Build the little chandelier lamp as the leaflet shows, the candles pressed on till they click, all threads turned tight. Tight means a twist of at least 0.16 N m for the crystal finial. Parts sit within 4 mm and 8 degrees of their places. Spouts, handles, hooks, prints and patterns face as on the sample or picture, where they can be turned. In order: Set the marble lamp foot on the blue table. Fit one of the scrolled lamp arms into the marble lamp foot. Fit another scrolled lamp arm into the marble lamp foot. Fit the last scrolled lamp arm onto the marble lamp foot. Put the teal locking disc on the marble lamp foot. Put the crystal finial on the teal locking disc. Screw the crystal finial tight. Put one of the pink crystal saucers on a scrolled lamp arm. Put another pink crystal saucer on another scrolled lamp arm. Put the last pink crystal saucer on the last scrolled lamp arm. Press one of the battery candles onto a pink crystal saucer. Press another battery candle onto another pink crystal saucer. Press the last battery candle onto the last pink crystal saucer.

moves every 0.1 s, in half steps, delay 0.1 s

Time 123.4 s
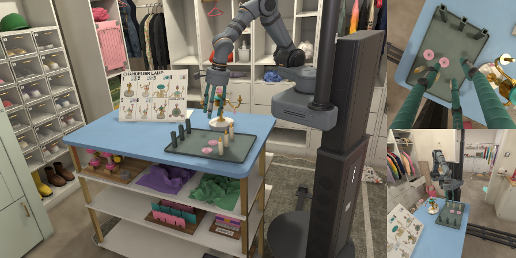C524 R508614536483599499429488570059e569505558

R498602468501494475500
R501582484501496487500
R502552497
R500522500497500501500
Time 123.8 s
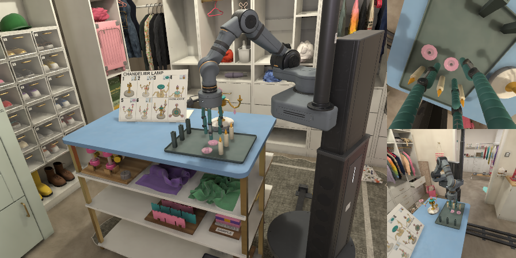C524 R508634530501600501425500566059e548519548

hold
hold
hold
R502518501
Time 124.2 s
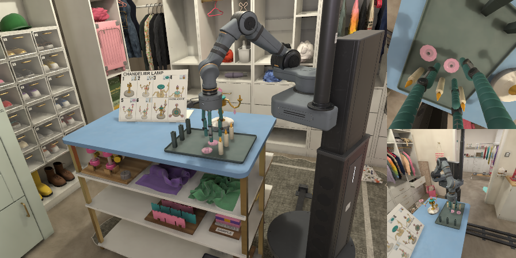C524 R508635530500600500425500567059e547520548

R502536501
R502536501
R500526500
hold
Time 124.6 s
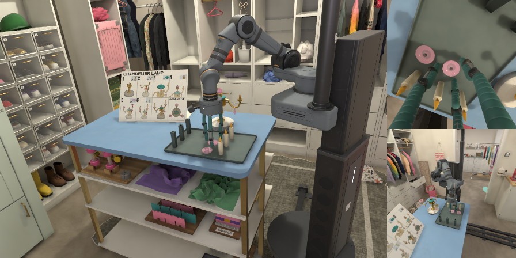C524 R508641530500600500425500567059e545524547

R500504500
hold
hold
R500500500500500500460
R500500500500500500460
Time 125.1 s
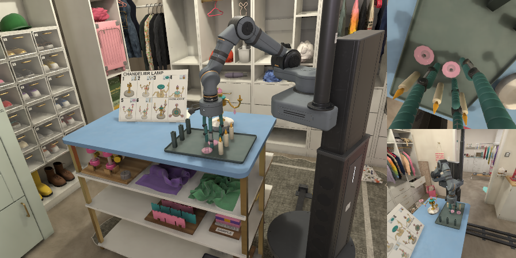C524 R508643530500600500425500567059e544525547

R500500500500500500460
R500500500500500500460
R500500500500500500490
R500500500500500500490
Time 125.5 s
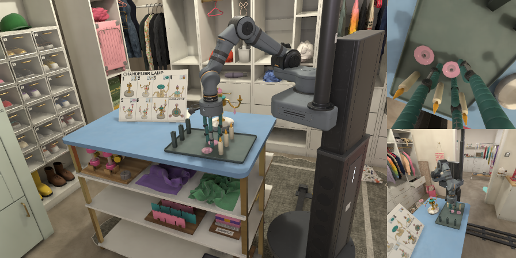C524 R508643530500600500425500567047e544525547

R500500500500500500490
hold
hold
R500496500
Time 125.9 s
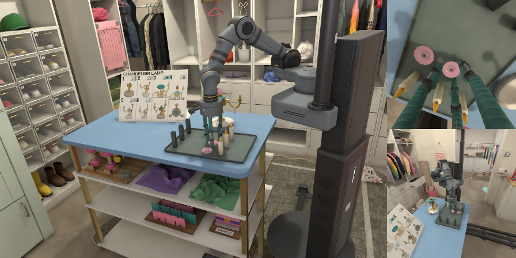C524 R508643530500600500426500567046e544525547

R500492500
R500480500
R502466501501500503500
R510440511496500514500
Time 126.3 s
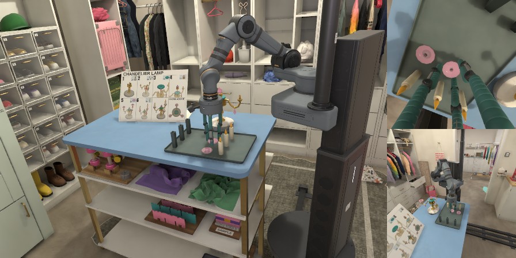C524 R508639530499600500425500567046e545523547

R520420522491500525500
R529414532486500538500
R537422539483500543500
R543424548486500538500
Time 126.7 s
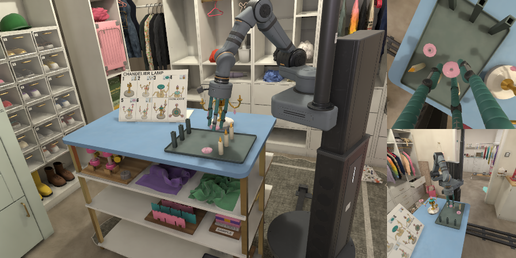C524 R512623535477597492427488567046e564511556

R548422556490500527500
R555422563494500513500
R560428566500500500500
R556438561504500486500
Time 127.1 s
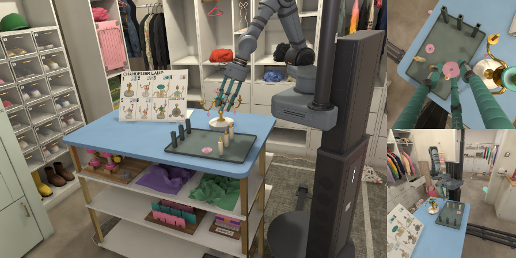C524 R524606548460590486430480568046e591499568

R552448556509500475500
R546458552512500465500
R545468549514500462500
R548474551515500460500
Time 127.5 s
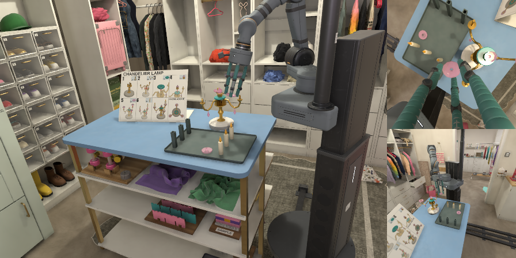C524 R535595559477597491427489567046e604495573

R552484553514500462500
R540508541510500473500
R522526525507500485500
R510522511
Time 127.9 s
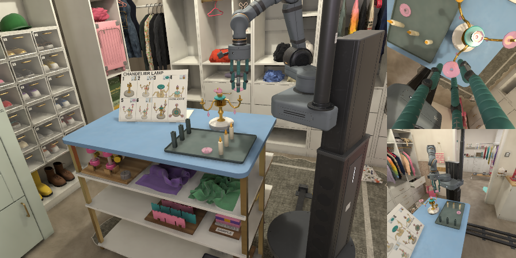C524 R544594569498600499425499567046e600495574

hold
hold
R500500500
hold
R502506501
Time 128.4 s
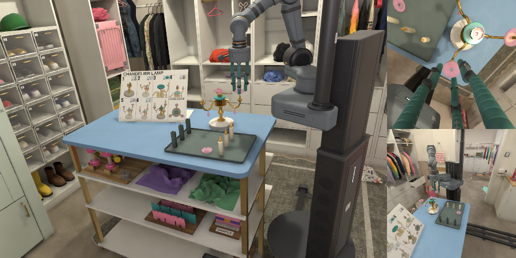C524 R545596570499600500425499567046e598496574

R502512501
R501514503
R499514502
R500514500
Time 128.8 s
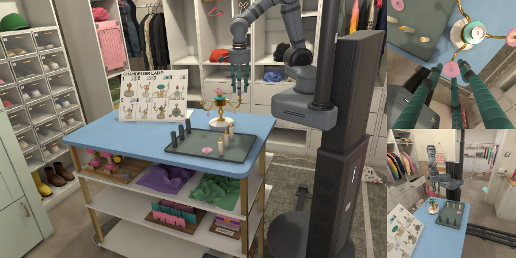C524 R545598570500600500425500567046e598496574

R500514500
R500516500
R500518500
R501518498
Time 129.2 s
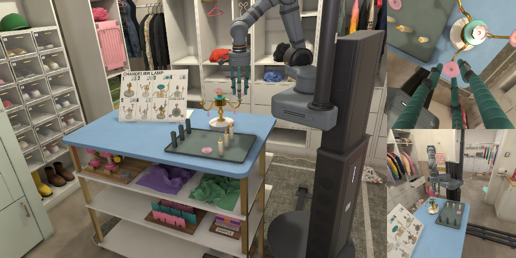C524 R545602570500600500425500567046e596496574

R500518500
R500512500
hold
hold
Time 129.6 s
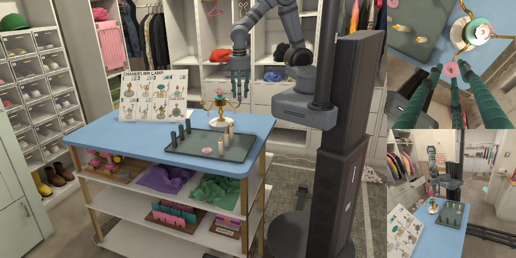C524 R545605570500600500425500567046e594497574

R500500500498500499513
hold
R500500500500500500500
R500500500
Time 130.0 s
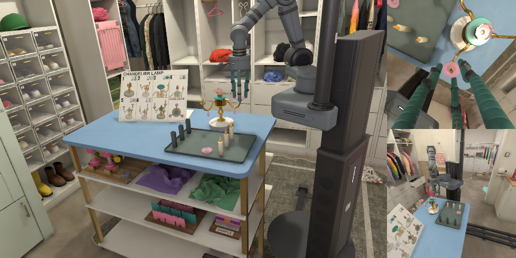C524 R545605570500600499425500567050e594497574

hold
hold
R500496500
R500488500
